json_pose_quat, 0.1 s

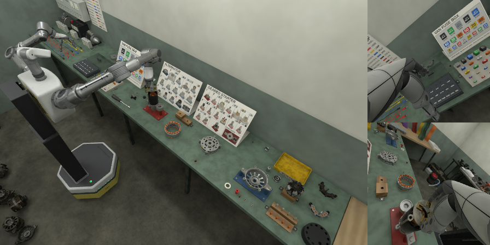R 601 -425 261, 0 0 -100, -72 -70 0, 39, tips 12 13 134, 16 88 136, 7 48 67, -11 47 60. L 432 457 305, 0 0 -100, -100 0 0, 104, tips 9 10 133, 25 -112 135, 6 -113 135, -11 -113 131. Base. Camera -156 -1395 1254, 50 43 -76, 66 -75 2
{"right": {"position": [0.601, -0.425, 0.261], "rotation": [0.000, 0.921, -0.390, 0.000], "gripper": 0.039, "thumb": [0.012, 0.013, 0.134], "index": [0.016, 0.088, 0.136], "middle": [0.007, 0.048, 0.067], "ring": [-0.011, 0.047, 0.060]}, "left": {"position": [0.432, 0.457, 0.305], "rotation": [0.001, -0.707, 0.707, -0.001], "gripper": 0.104, "thumb": [0.009, 0.010, 0.133], "index": [0.025, -0.112, 0.135], "middle": [0.006, -0.113, 0.135], "ring": [-0.011, -0.113, 0.131]}, "base": [0.000, 0.000, 0.000]}

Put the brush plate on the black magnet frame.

{"right": {"position": [0.602, -0.425, 0.261], "rotation": [0.000, 0.920, -0.392, 0.000], "gripper": 0.024, "thumb": [0.011, 0.028, 0.132], "index": [0.017, 0.073, 0.133]}}
